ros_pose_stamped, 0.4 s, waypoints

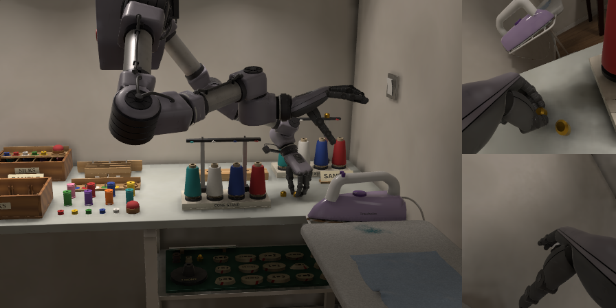R 506 -353 419, 80 -19 -57, 58 4 81, 96, tips 15 -12 123, 26 105 124, 5 106 125, -16 106 122, -40 102 103. L 537 277 22, 0 0 -100, -49 87 0, 14, tips 15 -31 125, 22 -60 125, 5 -61 126, -11 -40 63, -27 -38 57. Base. Camera 85 -1674 704, 11 96 -26, 99 -11 1
right_pose: {position: {x: 0.5059, y: -0.3533, z: 0.4186}, orientation: {x: 0.643, y: 0.608, z: 0.256, w: 0.389}}
right_gripper: {position: 0.0960}
right_thumb: {thumb_x: 0.0150, thumb_y: -0.0121, thumb_z: 0.1231}
right_index: {index_x: 0.0259, index_y: 0.1055, index_z: 0.1244}
right_middle: {middle_x: 0.0050, middle_y: 0.1064, middle_z: 0.1253}
right_ring: {ring_x: -0.0161, ring_y: 0.1062, ring_z: 0.1217}
right_little: {little_x: -0.0397, little_y: 0.1020, little_z: 0.1032}
left_pose: {position: {x: 0.5370, y: 0.2768, z: 0.0217}, orientation: {x: -0.255, y: 0.967, z: 0.000, w: 0.001}}
left_gripper: {position: 0.0144}
left_thumb: {thumb_x: 0.0152, thumb_y: -0.0308, thumb_z: 0.1245}
left_index: {index_x: 0.0216, index_y: -0.0595, index_z: 0.1252}
left_middle: {middle_x: 0.0050, middle_y: -0.0609, middle_z: 0.1260}
left_ring: {ring_x: -0.0114, ring_y: -0.0404, ring_z: 0.0628}
left_little: {little_x: -0.0271, little_y: -0.0378, little_z: 0.0566}
base: {forward: 0.0000, left: 0.0000, turn_left: 0.000}

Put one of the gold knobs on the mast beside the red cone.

right_pose: {position: {x: 0.5060, y: -0.3535, z: 0.4191}, orientation: {x: 0.641, y: 0.608, z: 0.259, w: 0.390}}
right_thumb: {thumb_x: 0.0150, thumb_y: -0.0120, thumb_z: 0.1231}
right_index: {index_x: 0.0259, index_y: 0.1054, index_z: 0.1244}
right_ring: {ring_x: -0.0161, ring_y: 0.1062, ring_z: 0.1218}
left_pose: {position: {x: 0.5337, y: 0.2771, z: 0.0773}, orientation: {x: -0.253, y: 0.967, z: 0.001, w: 0.002}}
left_gripper: {position: 0.0006}
left_thumb: {thumb_x: 0.0161, thumb_y: -0.0445, thumb_z: 0.1206}
left_index: {index_x: 0.0215, index_y: -0.0541, index_z: 0.1234}
left_middle: {middle_x: 0.0050, middle_y: -0.0525, middle_z: 0.1228}
left_ring: {ring_x: -0.0114, ring_y: -0.0409, ring_z: 0.0585}
left_little: {little_x: -0.0272, little_y: -0.0384, little_z: 0.0536}
base: {forward: -0.0002, left: 0.0000, turn_left: 0.000}
